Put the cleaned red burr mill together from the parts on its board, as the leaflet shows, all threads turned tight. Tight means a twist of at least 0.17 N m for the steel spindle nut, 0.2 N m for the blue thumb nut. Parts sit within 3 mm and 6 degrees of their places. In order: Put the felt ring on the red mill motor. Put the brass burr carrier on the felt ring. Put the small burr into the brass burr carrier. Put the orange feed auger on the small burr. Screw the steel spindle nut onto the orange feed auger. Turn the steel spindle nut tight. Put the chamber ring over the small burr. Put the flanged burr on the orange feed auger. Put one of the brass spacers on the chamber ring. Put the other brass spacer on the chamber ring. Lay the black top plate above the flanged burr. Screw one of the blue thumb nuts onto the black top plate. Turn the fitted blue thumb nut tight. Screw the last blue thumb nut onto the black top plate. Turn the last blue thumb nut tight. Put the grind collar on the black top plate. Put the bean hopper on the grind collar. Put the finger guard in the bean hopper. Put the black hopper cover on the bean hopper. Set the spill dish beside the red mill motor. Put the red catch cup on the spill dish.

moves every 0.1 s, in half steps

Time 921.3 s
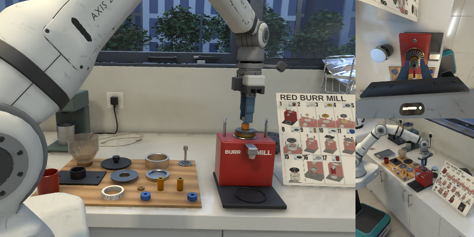C512 R550540430500600500519500402029e494450364

R500500500499390498500
R500500500499390498500
R500500500500390500500
R500500500500390500500
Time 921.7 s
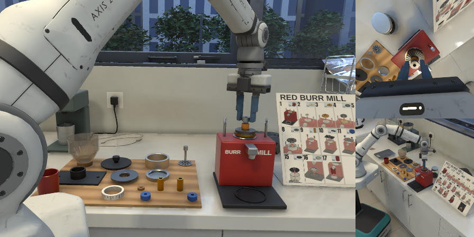C512 R550540430500600500585500448029e494451364

R500500500500390500500
R498498501500390500500
R500498500502390499500
R500500500502390499500
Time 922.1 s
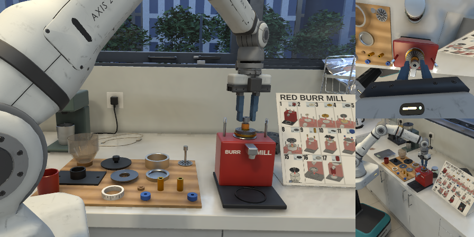C512 R550540431500600500596500528029e494451364

R499500498499390498500
R499500498499390498500
R500500500500390500500
R500498500500390500500
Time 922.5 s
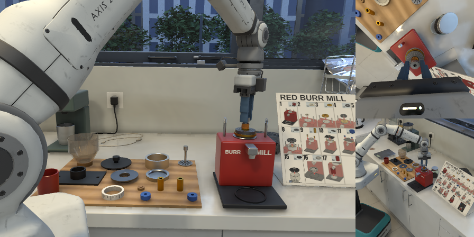C512 R550540430500600500544500590029e494451364

R500498500502390499500
R500498500502396499500
R500500500500436500500
R500500500500478500500
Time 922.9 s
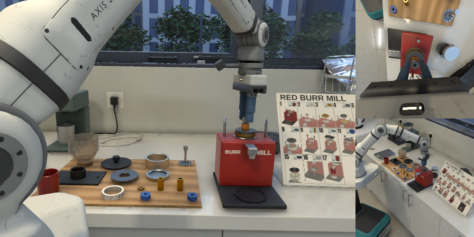C512 R550540430500600500477500597029e494451364

hold
R499498498500500500483
hold
hold
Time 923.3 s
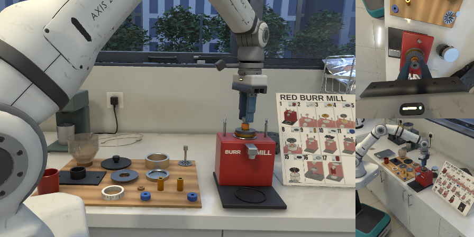C512 R550540430499600500475500597024e494450364

R500500500
hold
hold
hold
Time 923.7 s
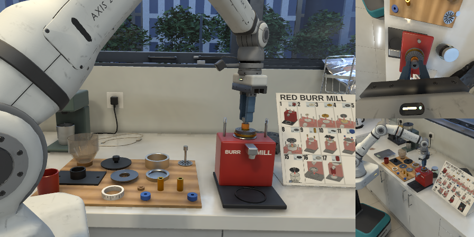C512 R550540431499600500476500597021e494451364

hold
R500500500500546500500
R500500500500592500500
R500500500500610500500
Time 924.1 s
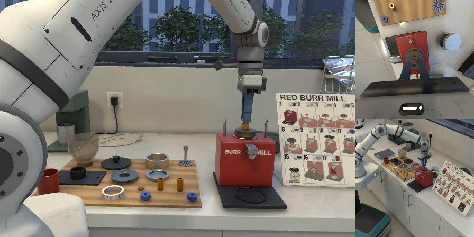C512 R550540431500600500519500598021e494450364

R500500500500610500500
R502500499500610500500
R500500497500610500500
R500500497501610502500
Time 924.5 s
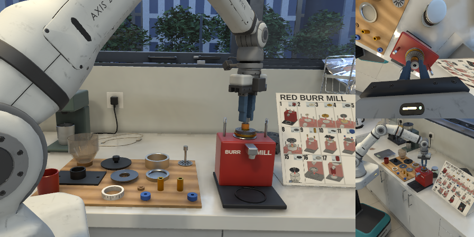C512 R550540431500600500585500552021e493450364

R500500497501610502500
R499500498500610503500
R499500498498610501500
R499500498498612501500
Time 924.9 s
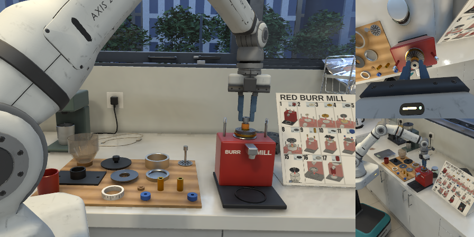C512 R550540431500600500596500472021e494450364

R499500498501612502500
R499500498501610502500
R499500498501610502500
R499500498501610502500
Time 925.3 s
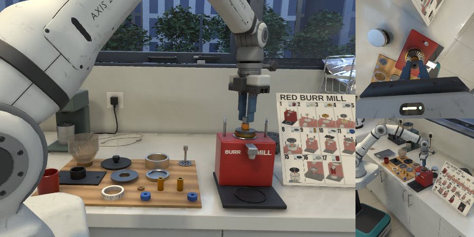C512 R550540431501600500544500410021e493450364

R499500498501610502500
R499500498501610502500
R499500498501610502500
R499500498501610502500
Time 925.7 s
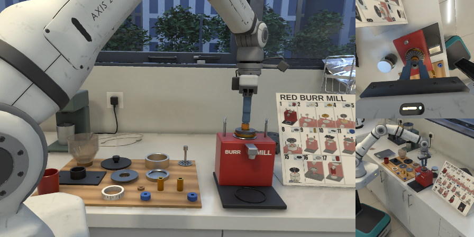C512 R550540431500600500463500407021e494450364

R499500498501610502500
R499500498501612502500
R499500498501612502500
R499500498501610502500
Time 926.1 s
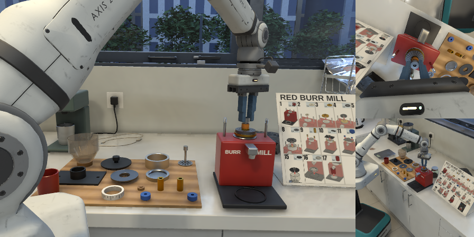C512 R550540430500600500406500465021e494450364

R500500500501610502500
R500500500500610500500
R500500500500602500510
R500500500501564502508
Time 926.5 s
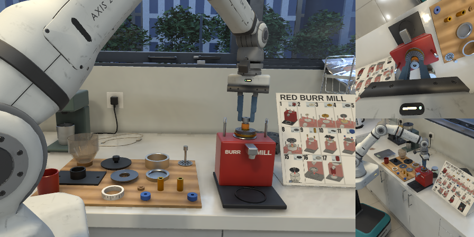C512 R550540430500600500408500539028e494451364

R500500500500524500500
R500500500500504500500
R500500500500492500500
R499500498500454500500
